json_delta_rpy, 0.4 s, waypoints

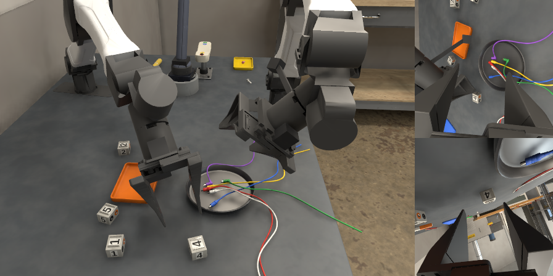R 535 149 42, 63 48 -61, -48 86 18, 60. L 398 226 124, -1 -67 -74, -18 73 -66, 75. Camera 897 274 464, -80 -17 -57, -21 98 -1

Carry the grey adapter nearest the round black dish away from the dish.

{"right": {"position": {"x": -26.3, "y": -11.1, "z": 44.9}, "rotation": {"roll": 0.7, "pitch": -0.8, "yaw": 0.0}, "grip": 1.00}, "left": {"position": {"x": 0.4, "y": -0.1, "z": -0.3}, "rotation": {"roll": 0.0, "pitch": -0.3, "yaw": 0.0}}}
